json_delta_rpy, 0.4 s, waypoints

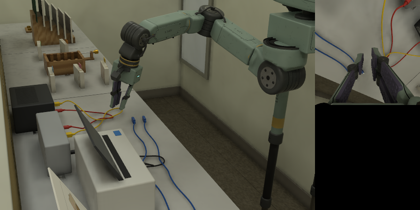R 691 -224 114, 18 -19 -97, 67 -69 26, 17. Base. Camera 1025 1044 666, -32 -86 -39, -94 34 1

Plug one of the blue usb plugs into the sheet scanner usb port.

{"arm": {"position": {"x": -94.2, "y": -36.4, "z": -24.3}, "rotation": {"roll": -5.7, "pitch": -5.2, "yaw": 24.6}}}
